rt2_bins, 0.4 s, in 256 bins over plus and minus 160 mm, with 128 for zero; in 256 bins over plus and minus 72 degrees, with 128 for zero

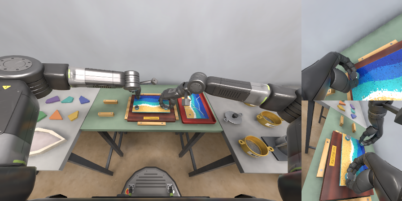R 447 -88 70, -1 1 -100, 42 91 0, 17, tips 14 30 124, 24 61 125, 6 63 125, -10 42 56, -22 41 51. L 535 81 71, 0 0 -100, -99 -14 0, 17, tips 15 -29 125, 24 -62 125, 6 -61 125, -10 -43 56, -22 -42 51. Base. Head 0 46. Camera 91 0 525, 66 0 -75, 0 -100 0

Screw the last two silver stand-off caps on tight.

0 128 128 127 127 128 86 250 128 128 128 128 128 128 128 128 128 128 128 128 128 128 128 128 127 127 128 128 85 249 128 128 128 128 128 128 128 128 128 128 128 128 128 128 128 128 128 128 128 128
